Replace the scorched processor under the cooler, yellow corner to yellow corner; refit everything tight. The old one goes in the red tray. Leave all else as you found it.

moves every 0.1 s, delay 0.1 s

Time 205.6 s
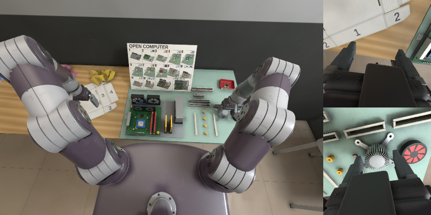C561 R600697348500600500600500495070e583578318 L401667344500600500600500496094e426556307

hold
hold
R500499499500500500460
R500499499500500500460
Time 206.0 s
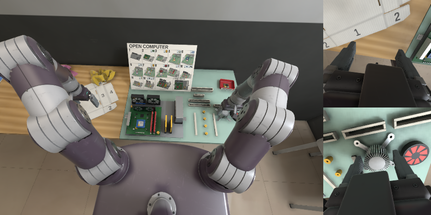C561 R600698348500600500600500495070e583580318 L401667344500600500600500496094e426556307

R500499500500500500460
R500499500501500500490
R500499499501500500490
R500499499500500500490
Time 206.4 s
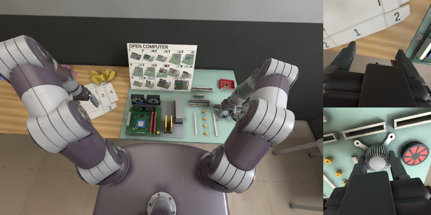C561 R600698348500600500600500495053e583579318 L401667344500600500600500496094e426556307

R500499499
hold
hold
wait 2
R500486499
